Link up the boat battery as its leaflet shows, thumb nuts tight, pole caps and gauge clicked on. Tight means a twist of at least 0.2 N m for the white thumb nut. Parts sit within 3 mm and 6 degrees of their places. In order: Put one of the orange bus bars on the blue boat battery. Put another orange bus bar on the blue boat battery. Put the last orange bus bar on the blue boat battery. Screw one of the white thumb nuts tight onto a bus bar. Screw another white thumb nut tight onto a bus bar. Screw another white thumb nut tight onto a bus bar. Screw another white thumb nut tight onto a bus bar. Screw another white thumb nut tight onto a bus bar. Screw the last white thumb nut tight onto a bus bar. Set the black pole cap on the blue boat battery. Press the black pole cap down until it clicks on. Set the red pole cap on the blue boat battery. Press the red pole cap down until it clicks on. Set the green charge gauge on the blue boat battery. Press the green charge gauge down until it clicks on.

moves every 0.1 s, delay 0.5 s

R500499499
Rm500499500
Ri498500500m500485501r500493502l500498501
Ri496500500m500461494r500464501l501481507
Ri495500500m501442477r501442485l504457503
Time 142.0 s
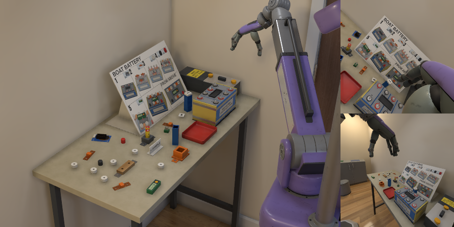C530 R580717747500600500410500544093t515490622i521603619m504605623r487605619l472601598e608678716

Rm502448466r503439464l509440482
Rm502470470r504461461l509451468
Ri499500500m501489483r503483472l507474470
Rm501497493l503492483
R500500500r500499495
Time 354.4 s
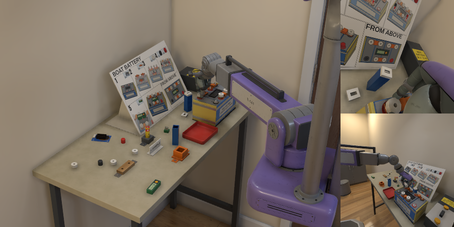C530 R537779773500600500480500598006t511529622i516565623m507533570r492528564l483531556e557728723

Rt502497501i499508500m500501507r500501505l500501509
R500498500t502501501m500502510l500500505
R500494499i500499500m500502507r500501503l500501508
R500490499i501497500m499502507r499501503
R500487499m499501503r499501503l500501506
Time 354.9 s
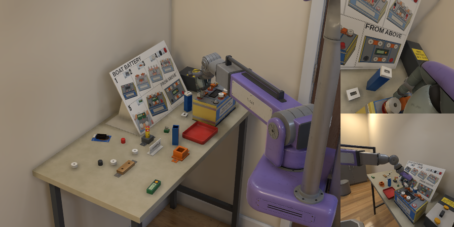C530 R537779773500600500480500598014t513523621i515571623m507533574r492529567l482531559e557728723

R500487500i500498500m500501502r499501503
R501492500r500501503
Rm500501501r500500502l501501502
hold
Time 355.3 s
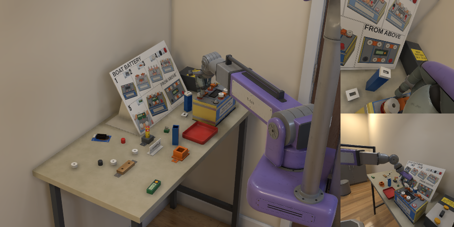C530 R537777773500600500480500598015t515524622i515573623m507535584r492531573l482531567e557727723

Rr500500501
R499499499
R494494494500499500500t500499500i500501500
R488490487500497500500
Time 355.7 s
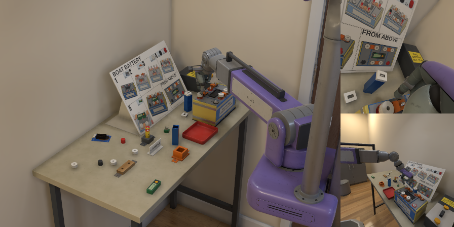C530 R537774773500600500480500598015t515524622i515571623m506536586r491532578l482532570e557724723

R479493477500491500500
R470498469500483500500
R466502465500476500500
R465503464500471500500
R465504464499467500500
R467504466499466501500
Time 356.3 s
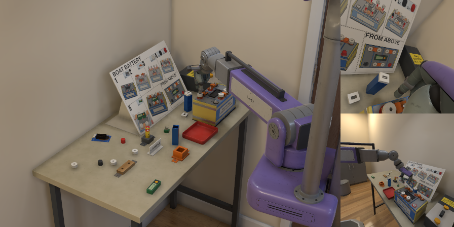C530 R533771769500600500477500597016t515524622i515571623m506537586r491532578l482532571e554722719

R468504467499464501500
R468503467499463501500
R468503468499463501500
R469504469499463501500
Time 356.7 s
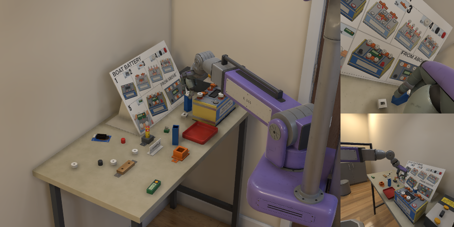C530 R518772754501600501442500582016t515523622i515572623m506537586r491532578l482532571e549723711

R470506469499463501500
R470507469499463501500
R469508468499464501500
R468510468499464500500
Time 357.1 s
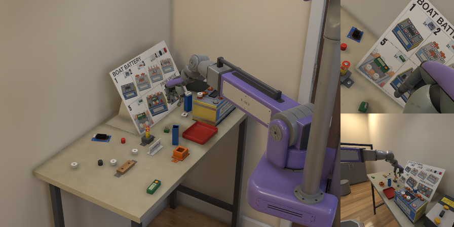C530 R504774739501600501409501541016t515523622i515572623m506537586r491532578l482532571e543724711

R468514467499465500500
R468518467498467500500
R471522470498472500500
R476525476499478501500
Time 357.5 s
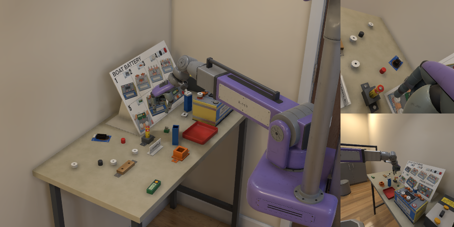C530 R490777726501600501401501487016t515523622i515572623m506537586r491532578l482532571e530727713

R485525484499484501500
R492521491500490500500
R497516496500495500500
R499510499
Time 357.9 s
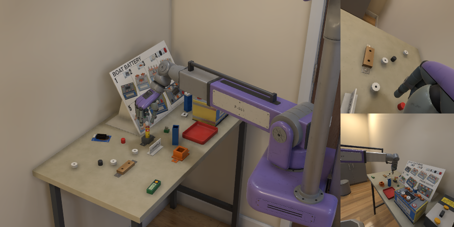C530 R476784712501600500420501440016t515523622i515572623m506537586r491532578l482532571e511733713

hold
hold
hold
hold
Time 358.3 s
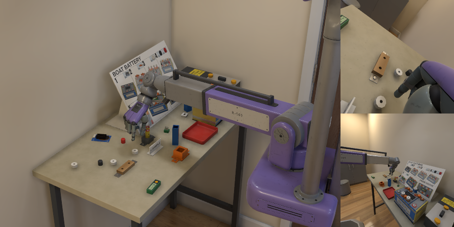C530 R470794706501600500434501425016t515523622i515572623m506537586r491532578l482532571e504742712

hold
R502499500
hold
hold
hold
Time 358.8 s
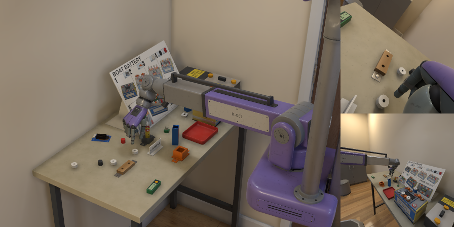C530 R470796705500600500434500425016t515523622i515572623m506537586r491532578l482532571e503743712

R498503495
R495506490
R495511489
R497516491500501500500
R499516495
R500514498
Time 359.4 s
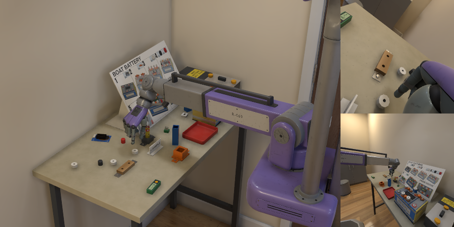C530 R470796705500600500434500425016t515523622i515572623m506537586r491532578l482532571e503743711

R501510500
R501507500
hold
hold
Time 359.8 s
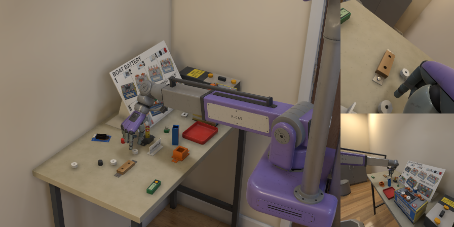C530 R468802701501600500434500425016t515523622i515572623m506537586r491532578l482532571e502749708

Rt500501500i500494499
Rt500504500i501491499
Ri501493499
Rt500504500i500499500
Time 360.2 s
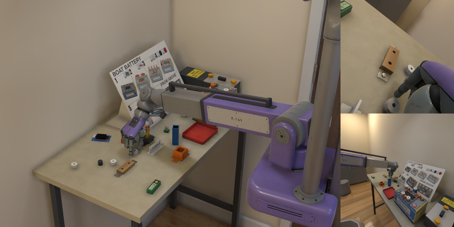C530 R468807701501600500434500425016t515523622i515572623m506537586r491532578l482532571e502752708

Rt500504500
Rt500504500
Rt500504500i500499500
Rt499500500i500502500
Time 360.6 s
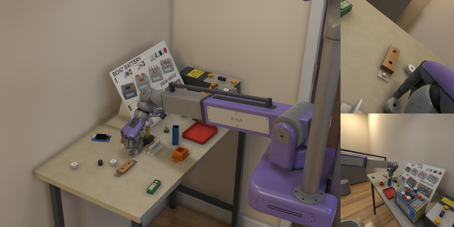C530 R468807701501600500434500425011t515525622i515565622m506537586r491532578l482532571e502752708

Rt500504499i500496500m500499499r500499499l501500499
Rt501509497i501490498m500498496r500499496l501499497
R501498500t502513495i502487497l502499496
R501493500m500498496r500499496l502499496
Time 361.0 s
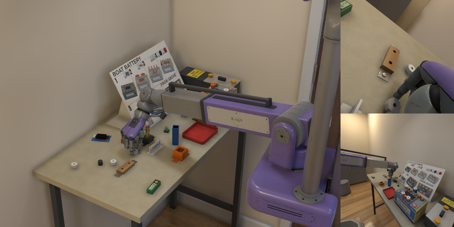C530 R468807701501600500434500425008t515529622i515566623m506537586r491532578l482532571e502752708

R501488500t501513496i502488498m500498496r500499496l502500496
R500483500m500498496r500499496l501499496
R500481500i502487497m501499496r500499496l501499496
R501487500m501499496r500499496l501500496
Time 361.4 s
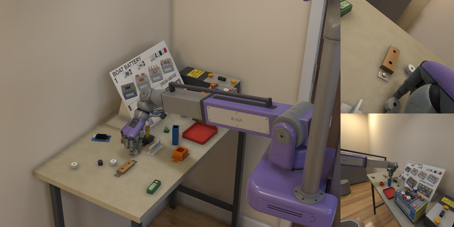C530 R468807701501600500434500425005t515530622i515565623m506535584r492531576l482531569e502752708

Rm500499496r500499496l501500497
Rm500499496r500499496l501500497
Rt502513496m500499496r500499496l500500498
R502498501
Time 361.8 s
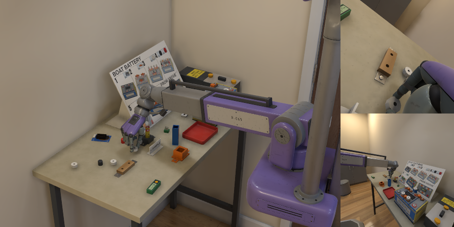C530 R468801701500600500433500425003t515531621i516565623m506533580r492530572l483530563e502746708

R507491505500502500500m500500497r500500496l500501499
R513484510500504501500
R522478519500507501500
R529475527500510500500m500501498r500501498
